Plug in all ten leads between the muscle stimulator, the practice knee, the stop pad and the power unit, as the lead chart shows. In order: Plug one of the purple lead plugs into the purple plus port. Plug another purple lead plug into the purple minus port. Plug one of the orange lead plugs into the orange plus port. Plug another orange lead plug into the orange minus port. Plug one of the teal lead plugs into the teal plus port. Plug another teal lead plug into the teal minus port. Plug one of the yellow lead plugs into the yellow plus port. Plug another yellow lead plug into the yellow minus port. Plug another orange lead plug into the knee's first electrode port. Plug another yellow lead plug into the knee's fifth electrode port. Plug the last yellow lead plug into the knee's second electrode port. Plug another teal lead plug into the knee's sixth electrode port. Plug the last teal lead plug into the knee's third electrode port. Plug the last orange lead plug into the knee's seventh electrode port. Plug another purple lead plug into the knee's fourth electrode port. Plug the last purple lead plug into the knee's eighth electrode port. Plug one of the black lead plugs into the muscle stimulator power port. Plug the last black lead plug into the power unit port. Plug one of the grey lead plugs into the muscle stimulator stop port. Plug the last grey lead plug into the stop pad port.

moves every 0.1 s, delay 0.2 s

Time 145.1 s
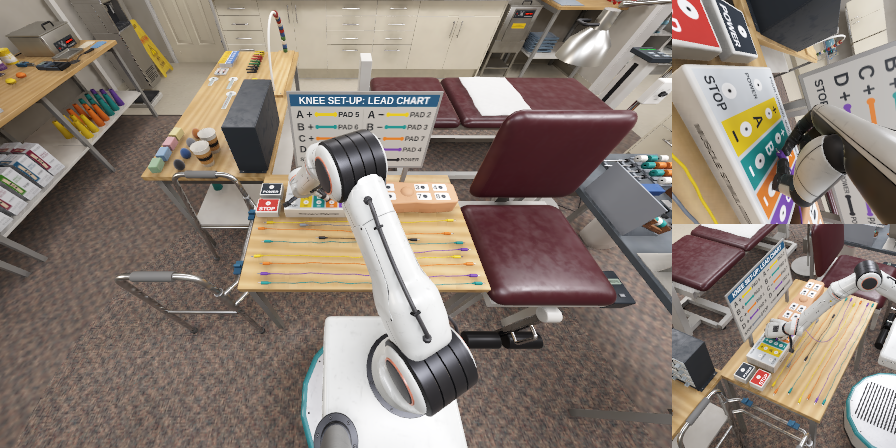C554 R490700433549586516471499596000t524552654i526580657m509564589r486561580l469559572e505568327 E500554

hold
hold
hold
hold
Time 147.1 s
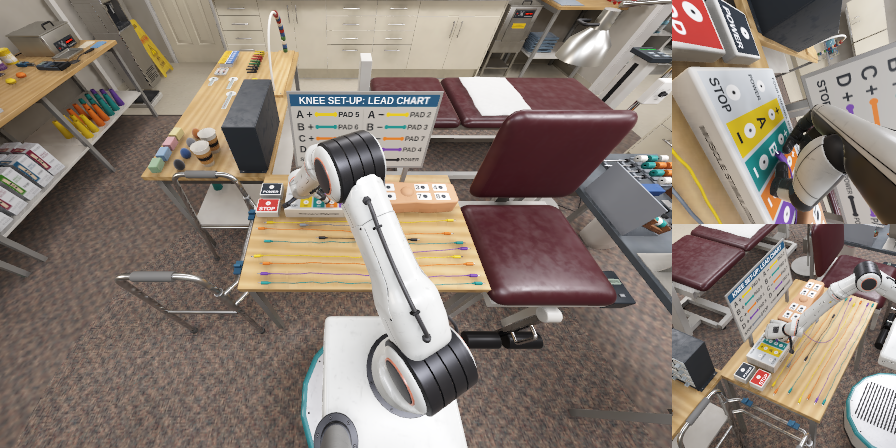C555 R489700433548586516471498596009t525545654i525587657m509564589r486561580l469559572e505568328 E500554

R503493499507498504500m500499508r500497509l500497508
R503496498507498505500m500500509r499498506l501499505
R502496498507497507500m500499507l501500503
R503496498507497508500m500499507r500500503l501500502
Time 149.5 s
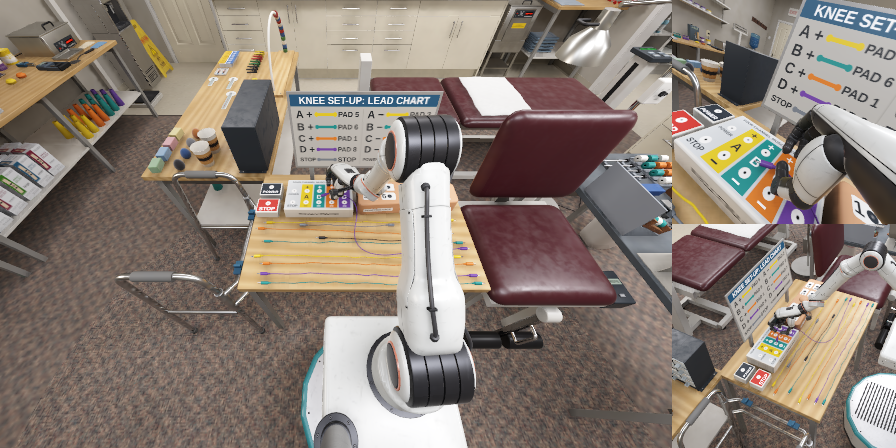C554 R492693433462591516474472593005t525547654i525586657m509561605r486557594l470556584e533562331 E500554

R505499501490497504500
R504499501490497503500
R504499500490498500500
R504499500490498499500
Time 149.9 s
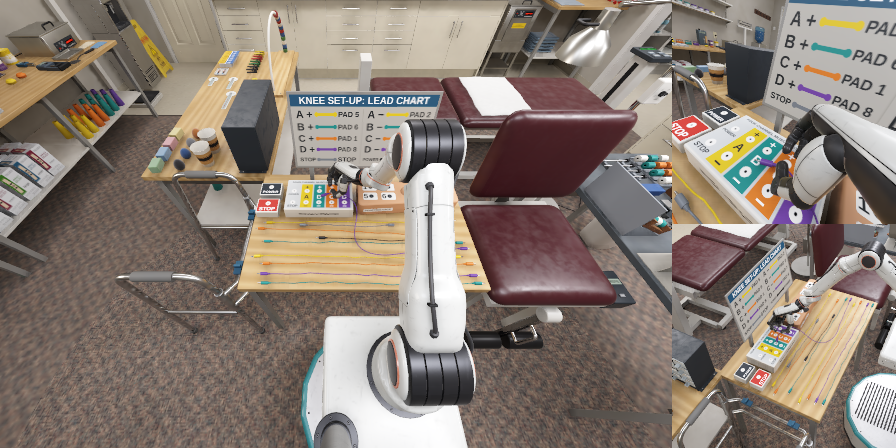C555 R494693433454589501471484595005t525547654i525586657m509561605r486557594l470556584e537565333 E500554

R504498501492499498500
R505498500494500498500
R504498499
R503499499499500499500
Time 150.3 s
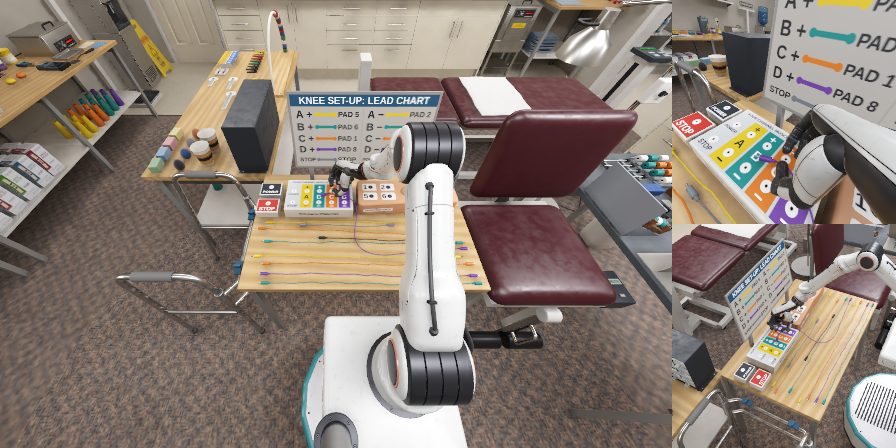C555 R495693432456589489469497595005t525547654i525586657m509561605r486557594l470556584e538567335 E500554

hold
hold
hold
hold
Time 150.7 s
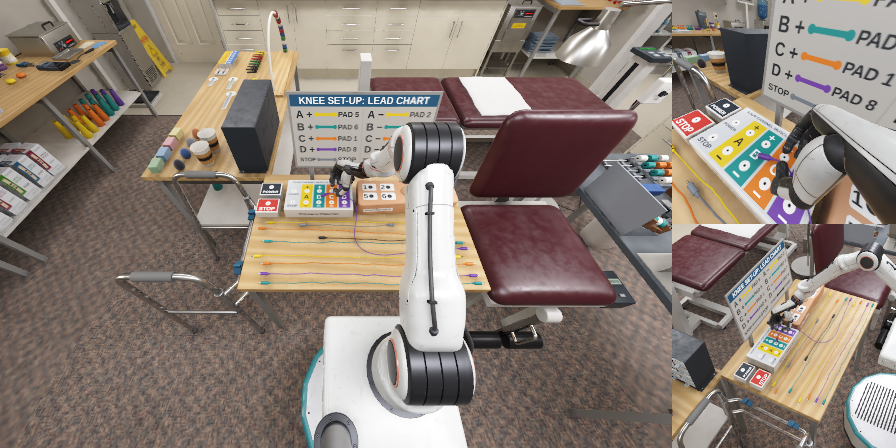C555 R496693432457589486469500595005t525547654i525586657m509561605r486557594l470556584e538567335 E500554

hold
R499499499
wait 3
R491505499500499500500i500499499
R482512499500497500500t500503499i501496498m500501499r500500499l500500499
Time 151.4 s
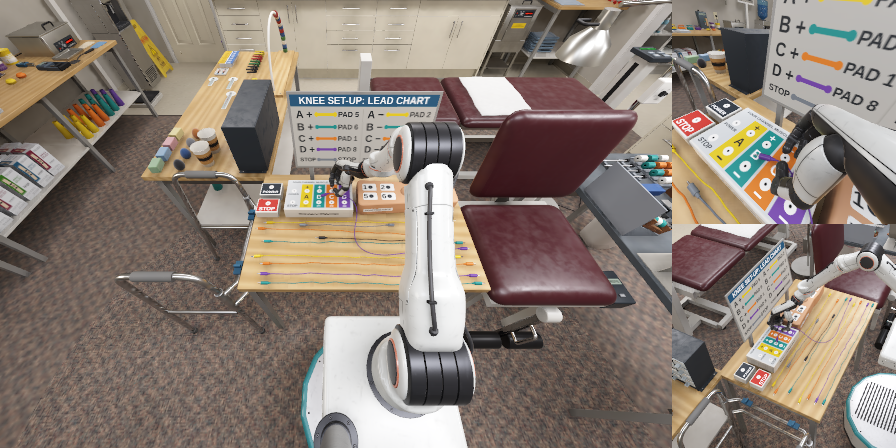C555 R496693432457589486469500595005t525547654i525586657m509561605r486557594l470556584e538567335 E500554

R477517499500495500500t499502501i500498500m500501500r500499500l500499500
R480517500501494500500t500502499i500497499m500500499r500500499
R487516499t501506498i501494498m500500496r500500496l500500497
R496513499500499501500t501500500i500499500m499500501r499500500l501500500
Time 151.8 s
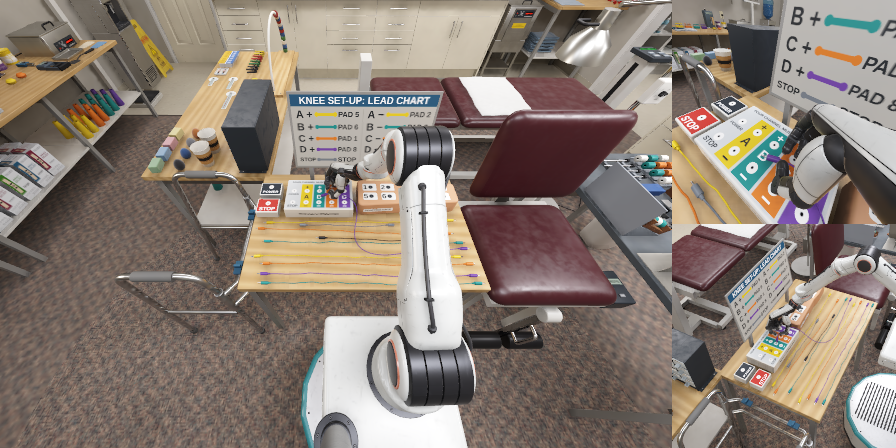C555 R490698432458589484465501594002t525549654i526584656m509562605r486557593l470556584e535571338 E500554

R500506499t500499501i500502501l500500501
Rt499497503i499504502r500500503
Rt498497503l500500501
Rt498496503i499503502
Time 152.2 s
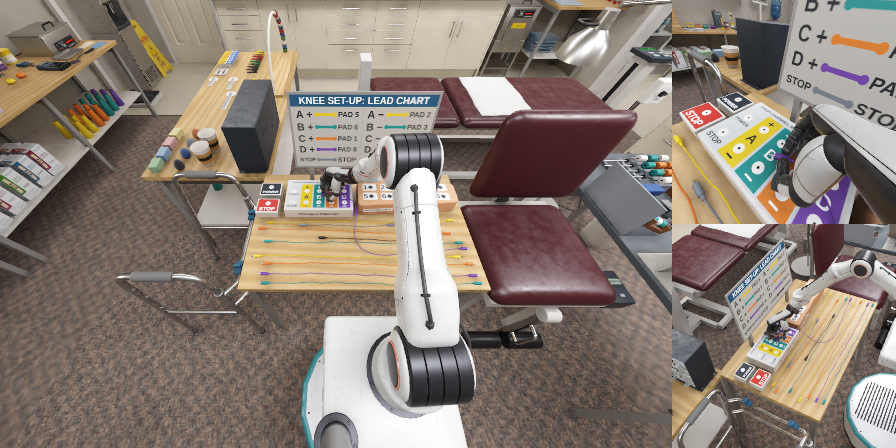C554 R486703432458589482462500592000t526552653i526582655m509561604r486557593l470555584e534576340 E500554

hold
Rt498502501i500498501
Rt499504501i500496501
hold
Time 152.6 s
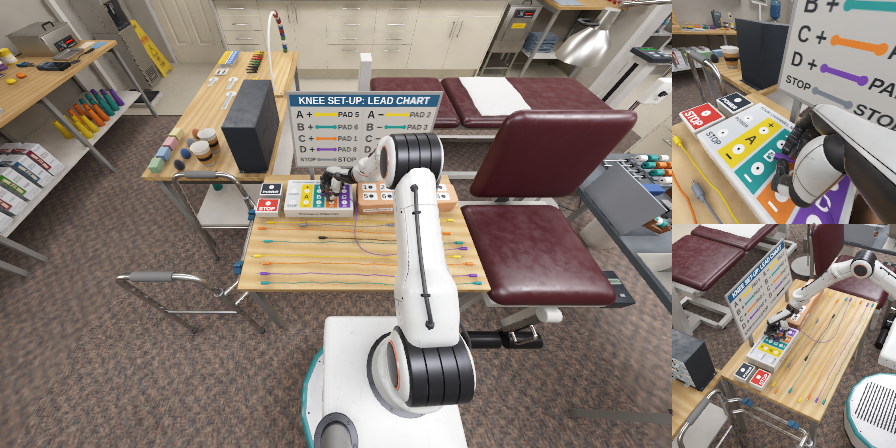C554 R486703433458589483462500593000t526551654i526583656m508562605r486557594l470555585e534576340 E500554

Rt499499500i500499500
Rt499500499i500498499m500500499r500500499l501500499
Rt499502498i500497498m500500495r500500496l501501496
hold
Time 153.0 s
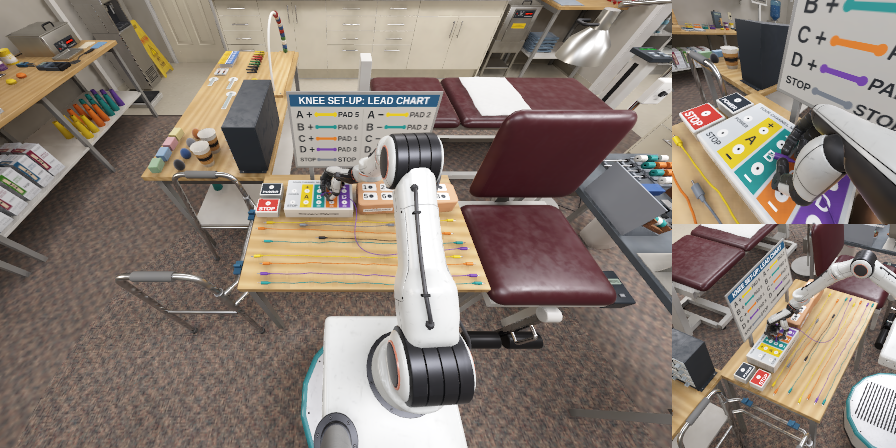C554 R486702433458589483462500593000t526553655i526581657m508562605r486557594l470555585e534576340 E500554

Rm500500495r500500496l501501496
Rt499502500m500500496r500500496l501501496
Rm500500496r500500496
Rm500500496r500501496l500501497
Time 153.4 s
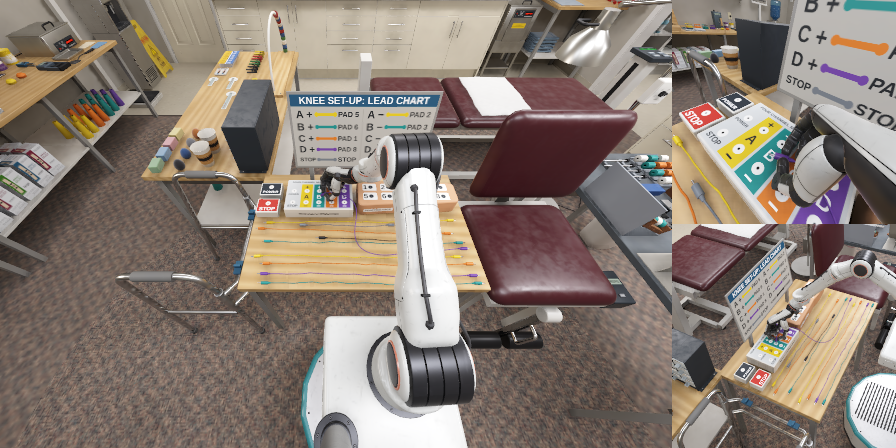C554 R486703433458589483462500593000t526553653i526581656m509562600r486557589l470556580e534576340 E500554

R501500498t500505499i501495498m500500496r499501497l500501497
R501495498501500500500t500511496i502489495m500501497
R501488498502499500500t501517492i503483491m500501497r499501498l500501498
R501482499505499501500t502515493i503486493m500501497r500501497l500501498
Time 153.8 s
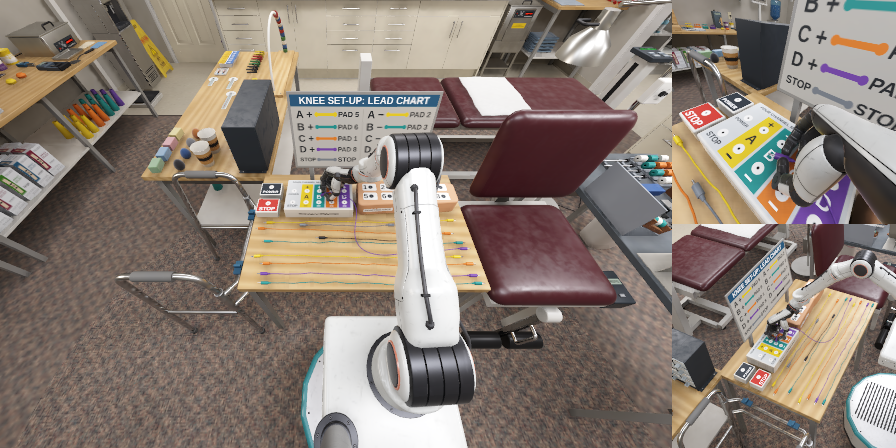C555 R486703432458589483462500592000t526553653i526580656m509562594r486558584l470558576e534576340 E500554

R501483498507498503500t501511495i502489495m500501496r500501496l500501497
R501487498510498503500t501508497i502492497r500501497l500501497
R502490498512499503500t500509496i501492496m500501498r500502498
R502490498513499502500t501512494i502490494
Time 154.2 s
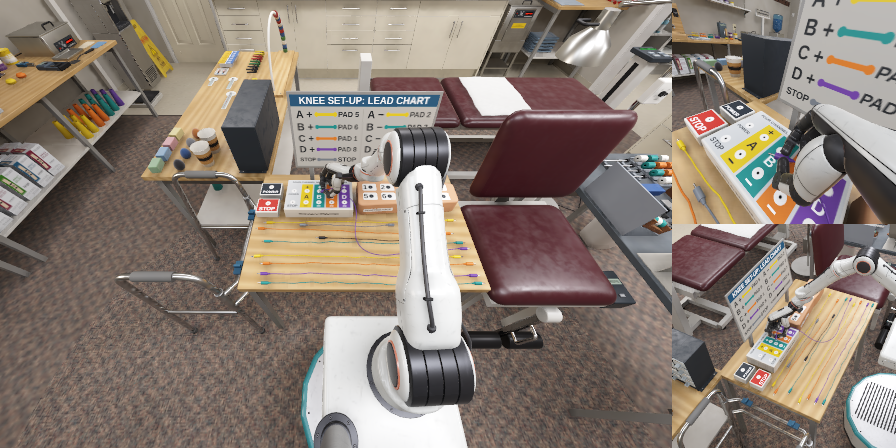C555 R486696432456589489460491591000t525554654i526579656m509563590r486559581l469559573e535571338 E500554

R503491498513500501500t502514493i502488493r499502499
R503491498513500500500t502516492i503486493
R503492498513501498500t503518490i503484491
R503492499514502496500t503519489i503483490
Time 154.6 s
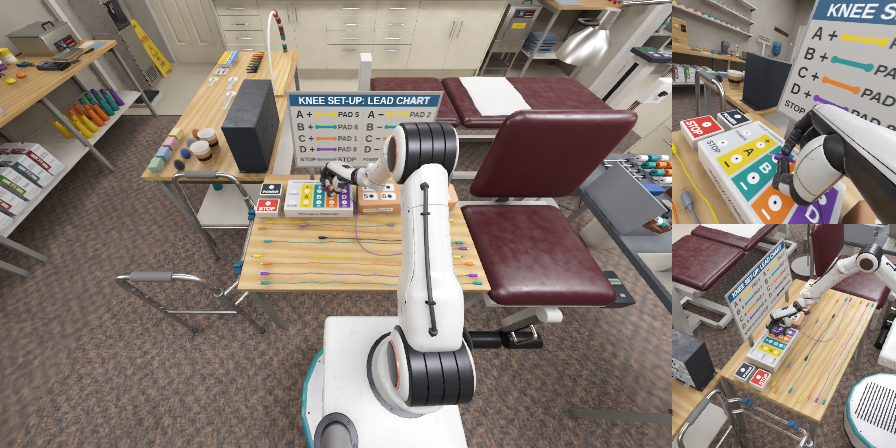C555 R487692433455589507460473587000t525554654i526579656m509564589r486561579l469560572e536567335 E500554

R504493498514503495500
R504494498513503494500t503520490i504482490
R505493498513504492500
R504494498513504490500
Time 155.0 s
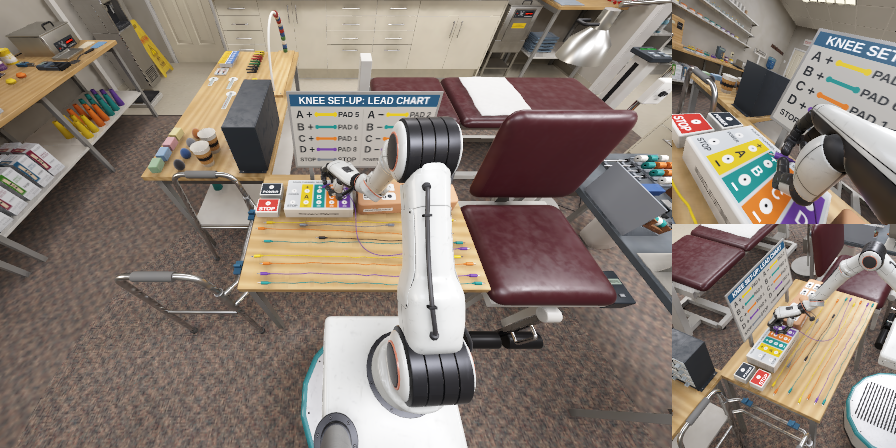C554 R489689434462588528460457581000t525554654i527579656m509564589r485561579l469560572e535563332 E500554

R505494499513504488500
R505495499511504487500
R505495499511505486500
R505496499510505485500
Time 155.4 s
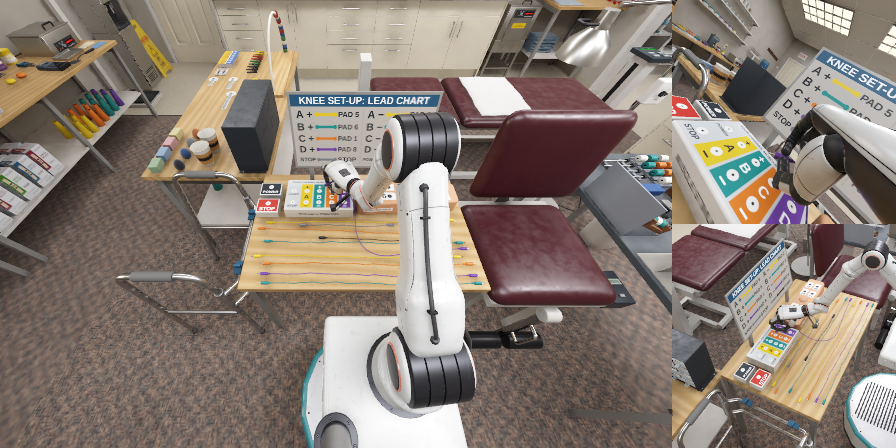C554 R491687435475586544458449575000t525555655i526580656m509564589r485561579l469560572e531560329 E500554

R504497499509504485500
R504497499508504484500
R505497499507505484500
R504497500507505483500
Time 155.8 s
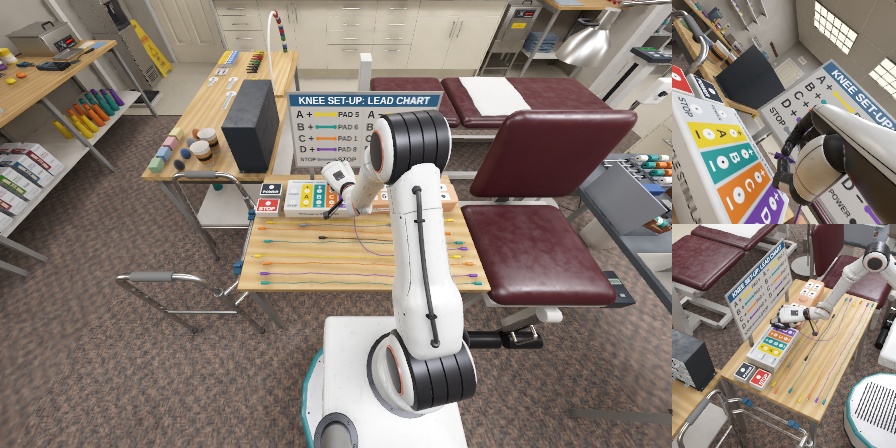C554 R495685435500581559451448570000t525555655i526580656m509564589r485561579l469560572e526558327 E500554

R504497500506505483500
R504498500505506483500
R504498500504506483500
R504499500503506482500
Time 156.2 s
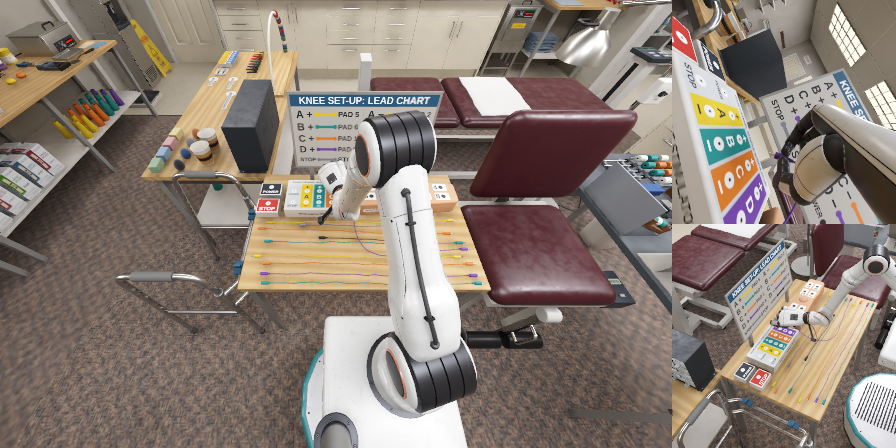C554 R499683436523572566444455569000t525555655i526580656m509564589r485561579l469560572e521558325 E500554

R504499500502506483500
R504499501502506483500
R504500501501506483500
R504501501500507483500
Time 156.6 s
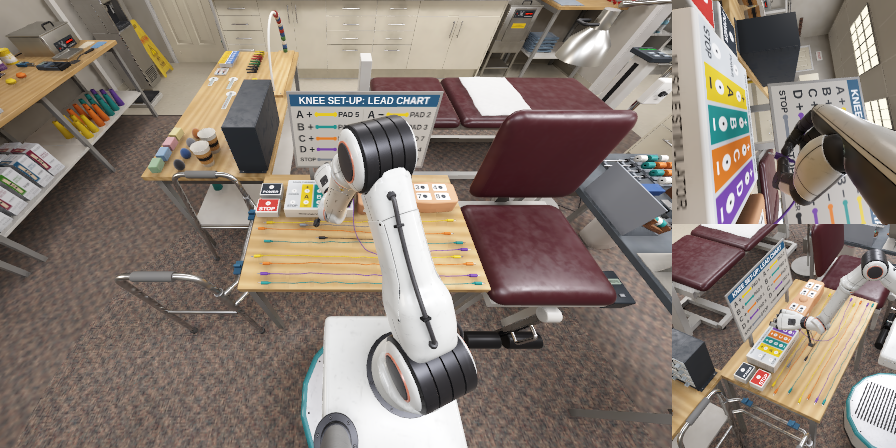C554 R502683437546560565440467573000t525555655i526580656m509564589r485561579l469560572e514560325 E500554

R504502501499508483500
R504502502498508484500
R504504503497508484500
R505505504496507486500
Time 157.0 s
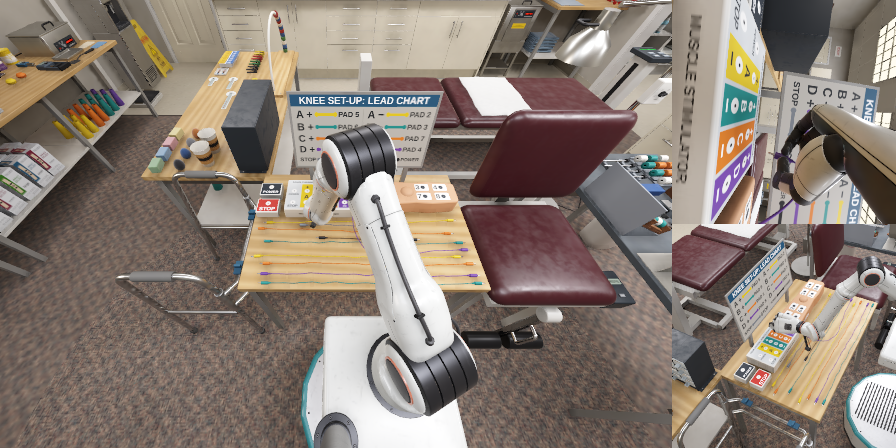C554 R505683437567546559441483579000t525555655i526580656m509564589r485561579l469560572e508564326 E500554

R506506504496506490500
R508508504498505494500
R508508504499503498500
R505504502t502517490i503484491
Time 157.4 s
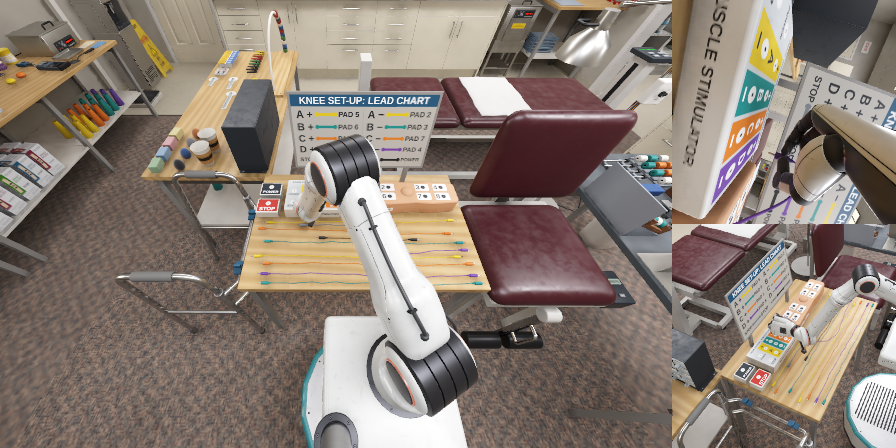C554 R508685439580535549448498586000t525555655i526580656m509564589r485561579l469560572e503571328 E500554

R502500500t502514492i503487493m500500499
Rt502510495i502491496r500501499
Rt501509495i501492496
Ri501492496
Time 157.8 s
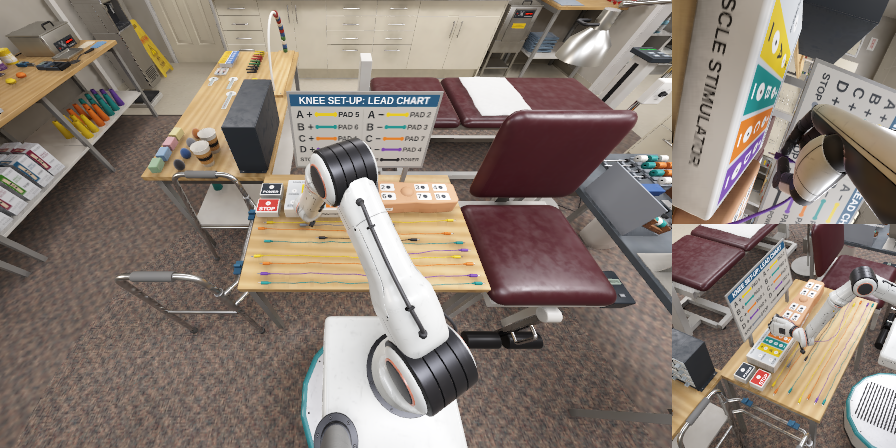C554 R510687439581535547450500587000t525555655i526580656m509564588r485561579l469560572e502574330 E500554

Rt501509495
R502498499
hold
hold
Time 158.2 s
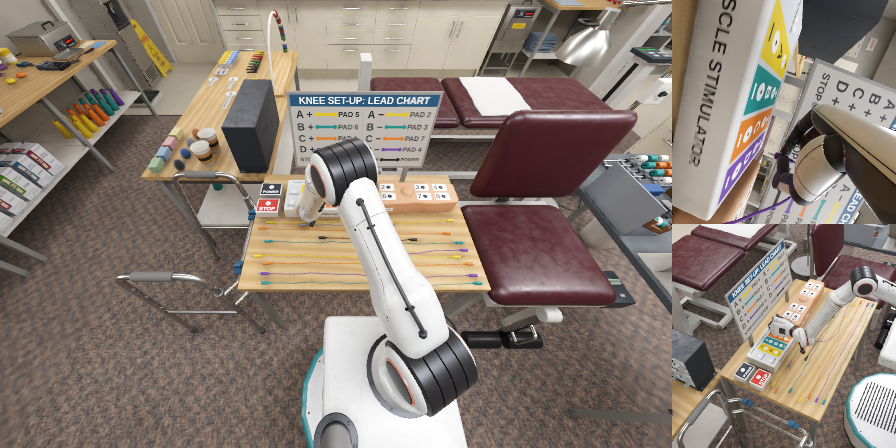C554 R510687439581535547450499587000t525554655i526580657m509564588r486561579l469560572e503573330 E500554

hold
R502504500501500502500
R504509500502500504500
R505511500502500504500t501510495i501491496m500500501
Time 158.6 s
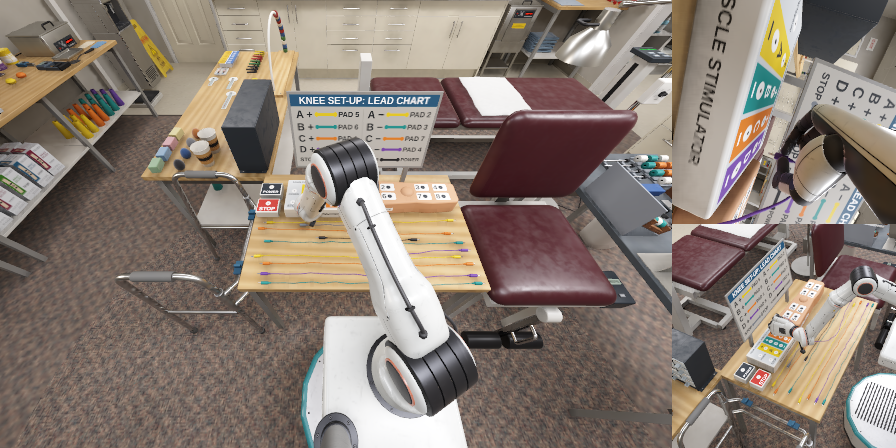C554 R510687440581535547450499586000t525554655i526580657m509564588r486561579l469560572e503573330 E500554

R503509500501500503500t501509495i501492496
R501507499
R501506499
R501506499
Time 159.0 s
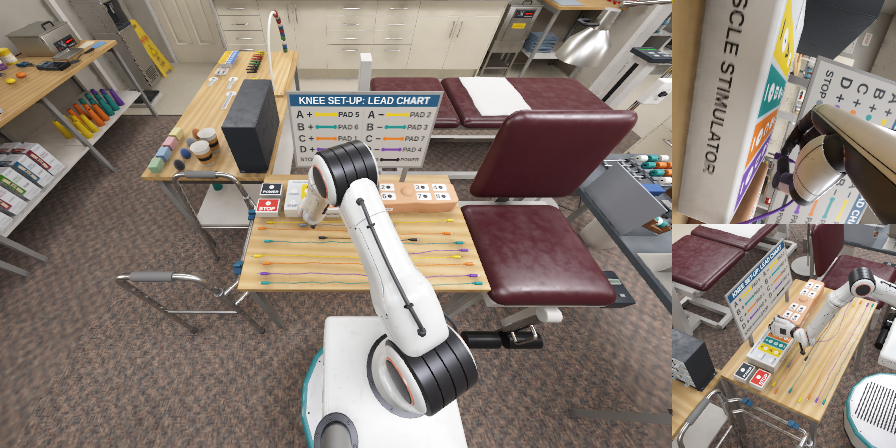C554 R511692440579538548450495587000t525554654i526580657m509564589r486561579l469560572e503576332 E500554

R501505499
R501503499
Rt503511494i502490495
R501502499500500501500t503513493i502488494
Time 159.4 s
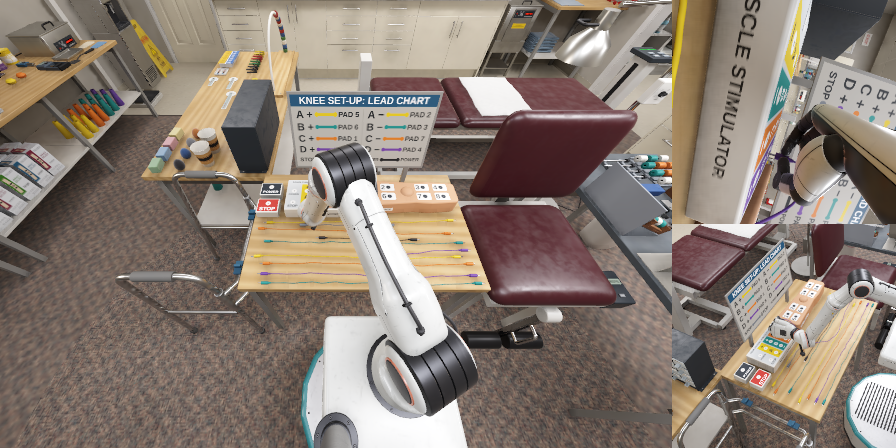C554 R511694440579538548450495587000t525554654i526580656m509564589r486561579l469560572e503578333 E500554

Rt504515492i503486493
R502502498t504517491i503485492
R502501498t505520489i504482490
R501496499
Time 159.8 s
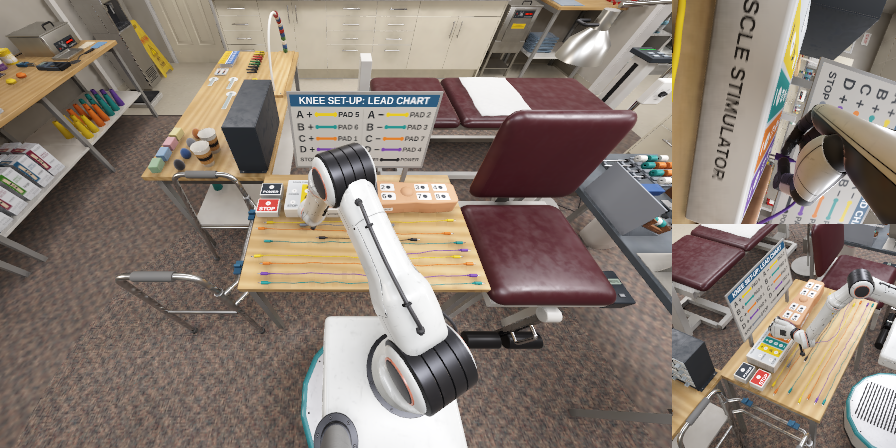C554 R511694440579539548450494587000t524554654i526580656m509564589r486561579l469560572e503578333 E500554

R500491500
R500491500t503518490i503484491
R501496499t502514493i502488494m500500499
Rt501510495i501492496m500501498r500501499l500501499
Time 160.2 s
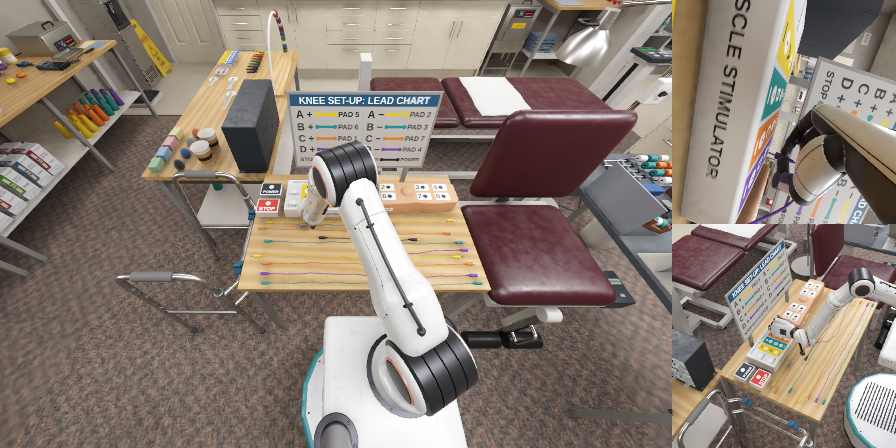C554 R511692440579539548450494587000t526554654i526580656m509564589r486561579l469560572e503577332 E500554

Rt501509495i501492497m500500499
Rl501500500
Rm500499501l501499501
R501499498m500500501r500499501
R501500497
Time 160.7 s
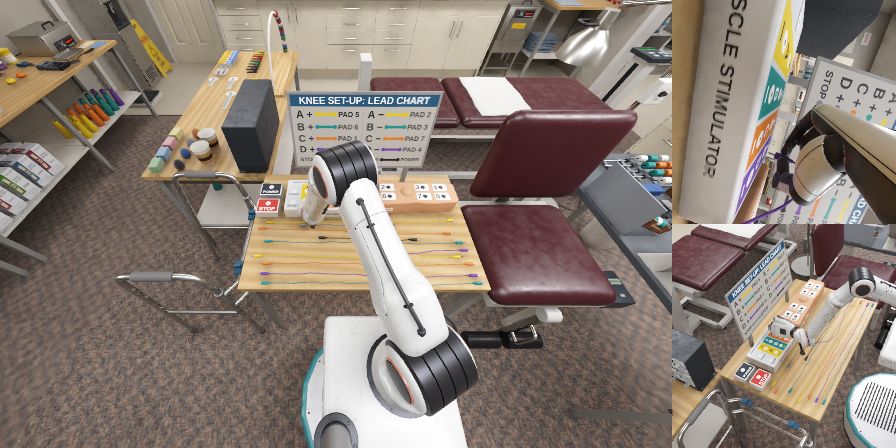C554 R511692440579539548450494587000t526554654i526580657m509564588r486562578l468560571e503576332 E500554

R501502496
R501504497
R501504499
R501503499
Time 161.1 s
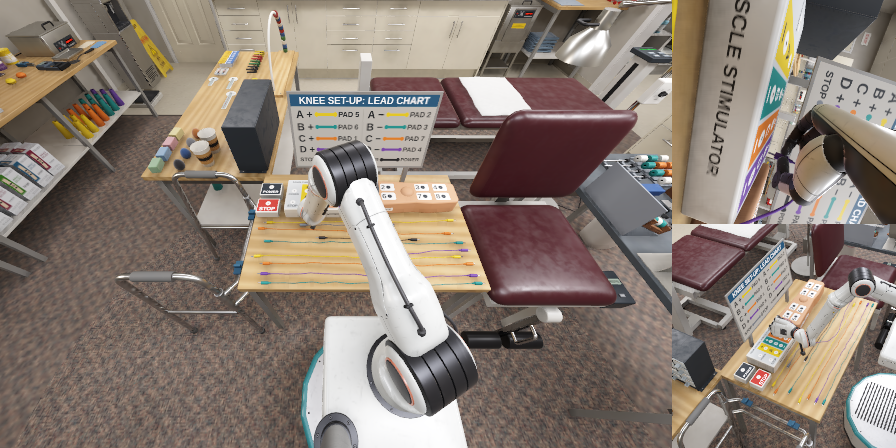C554 R511693439579539548450494587000t526554654i526580657m509564589r486561579l469560572e503576332 E500554

R501503499
hold
hold
Rt502511494i502490495
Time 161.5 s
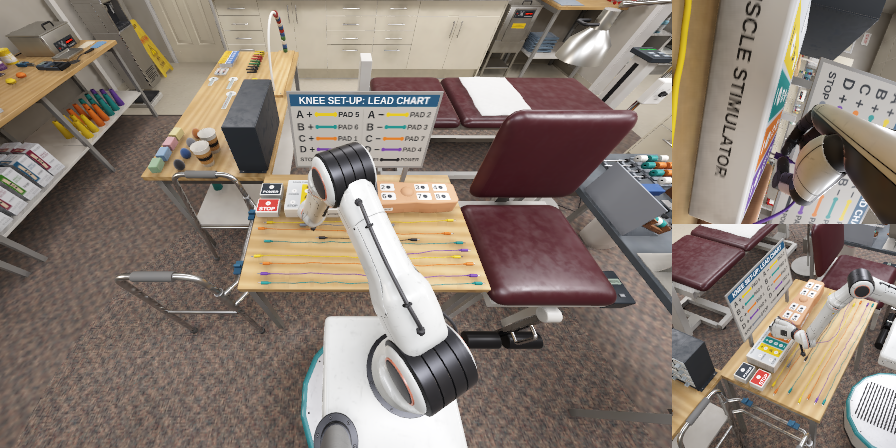C554 R511694439579539548450494587000t526554654i526580657m509564589r486561579l469560572e503578333 E500554

Rt502513493i502488493
R501497499t502516492i503485492
R501491499t503518490i504484490
R501489499t502516491i503485492
R501493499t502512493i501488494m500500499r499501499
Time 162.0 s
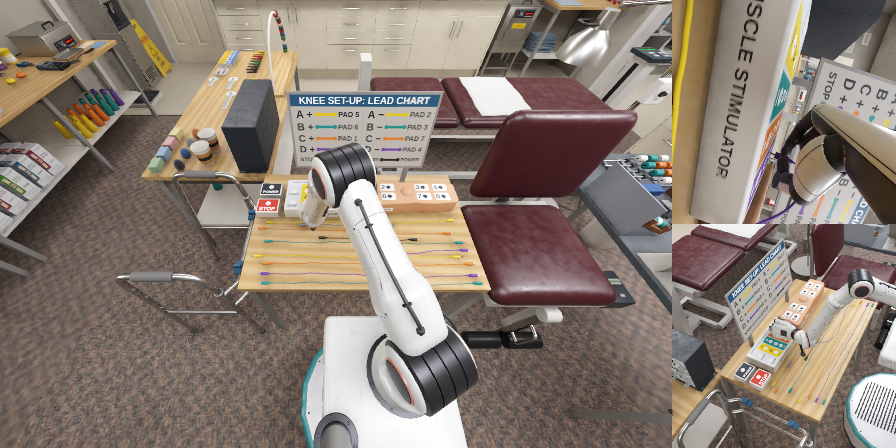C554 R511694439579539548450494587000t526554654i526580657m509564589r486561579l469560572e503577333 E500554

R500497500t501510495i497491495
Rt502509495i500492496
Rm500500501
hold
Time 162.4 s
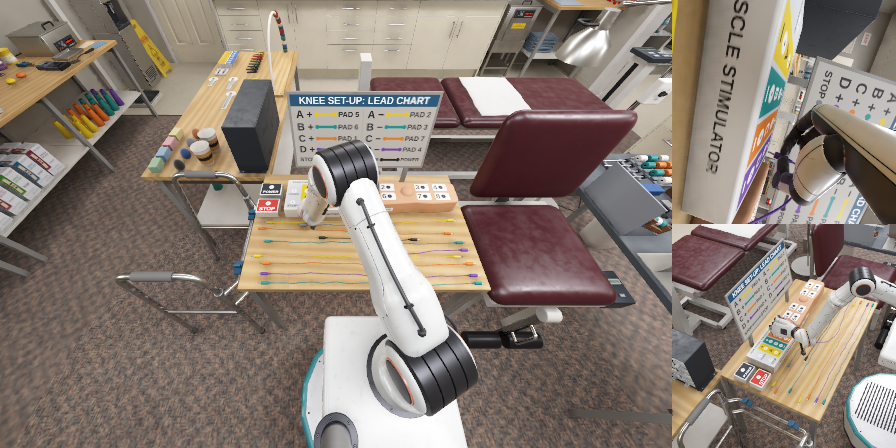C554 R511692439579539548450494587000t526554654i527580657m509564588r485562579l469559572e503575332 E500554

hold
R502500500500500497500
R503501502500500495500
R503502502
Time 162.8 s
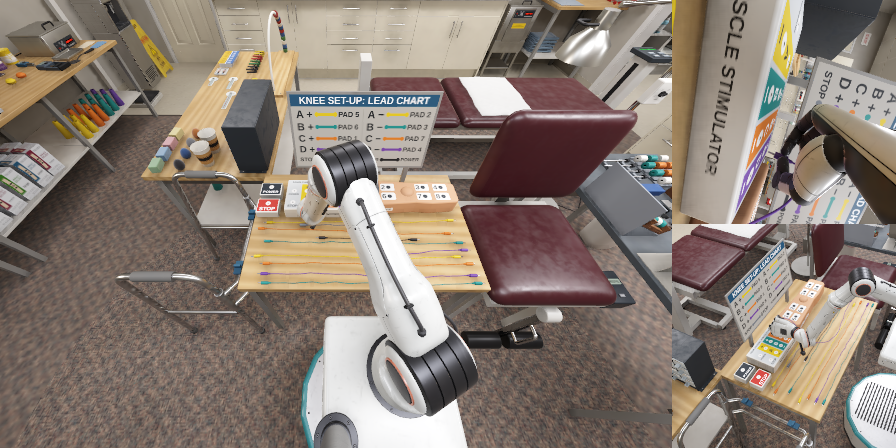C554 R511692439579539548450494587000t526554654i526580657m509564589r485562579l468560572e503576332 E500554

R502503500500500498500
R502504499
R501505499
hold
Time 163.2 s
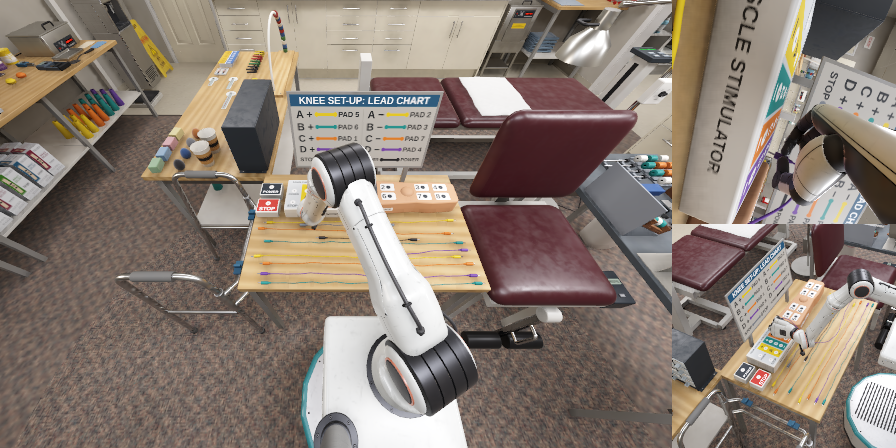C554 R512693440581535548450497587000t526554654i526580657m509564589r485562579l468560572e502578333 E500554

Rt502510495i501491496
Rt503512494i502489495
Rt503514492i502487493
Rt504517491i503485492
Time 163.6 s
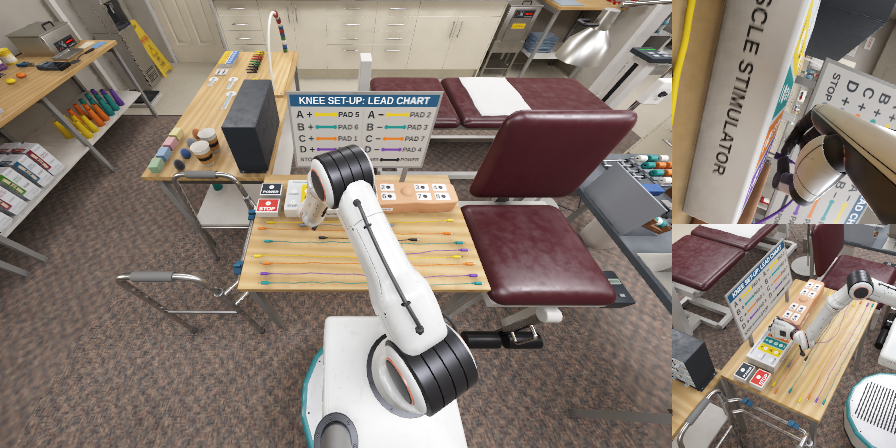C554 R511694440581534548450497587000t525554654i526580657m509564589r485562579l468560572e502579333 E500554

R501496499t504519489i504483490
R501491499t504520489i504482490
R501491499t503518490i501483490
Rt502516491i497484490
Rt504514492i503488493
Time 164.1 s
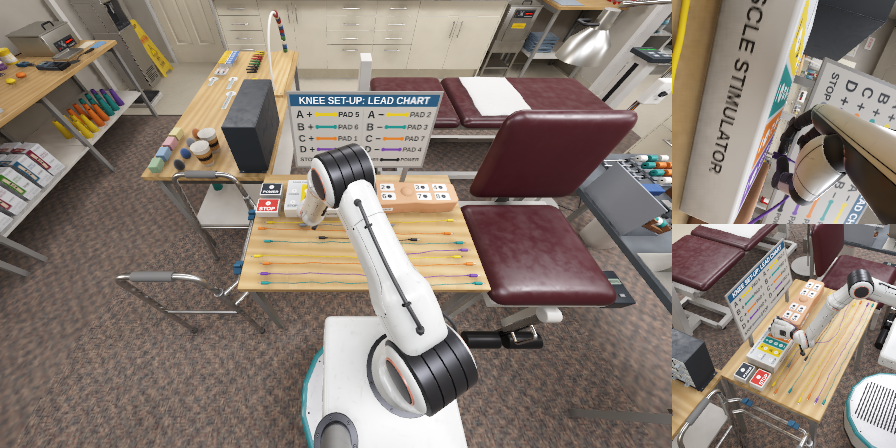C555 R512692440581534548450498587000t526554654i532580657m509564589r485562579l468560572e502578333 E500554

Rt503510495i502492496m500500499
Rt503509495
R500499497500500501500i501492496
R499500495500500502500
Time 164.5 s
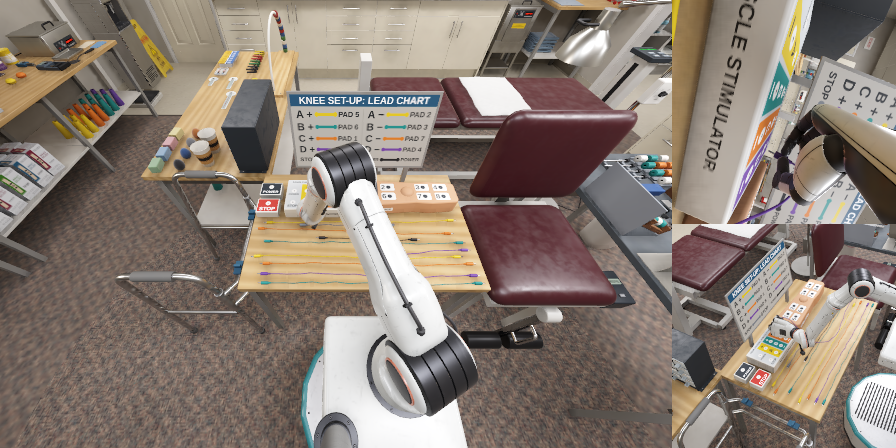C554 R512691440581534548450497587000t526555655i526579657m509564589r485562579l468560572e503577332 E500554

R499501496501500502500
R500503498
R501505498500500501500
R501505498
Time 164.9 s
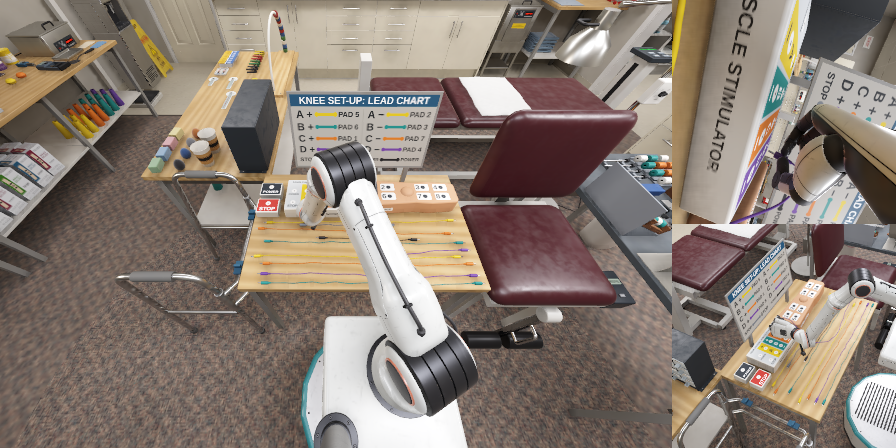C554 R511692439580536548450496587000t526554655i526579657m509564588r485562579l468560572e502577332 E500554

hold
Rt502511495m500500501
Rt503513493i502490494
Rt503515492i502488493
